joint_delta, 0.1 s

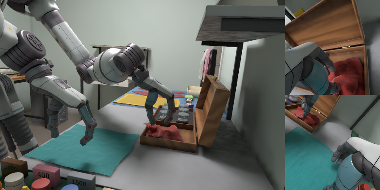R joints 87 79 -120 135 10 -59 97, 433 -330 856, 0 0 -100, 99 -15 0, 75, tips 21 11 153, 30 105 155, 6 106 155. L joints 50 2 -56 87 -6 -96 74, 693 -134 849, 3 0 -100, -92 -39 -3, 32, tips 21 -32 153, 30 -84 154, 6 -84 155. Torso joints 541. Camera 648 -844 1096, -3 98 -22, 100 5 6

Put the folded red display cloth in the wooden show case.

Rt500501500i500500500m500500500 L494491506471496511513499t500500500i500500500m500500500
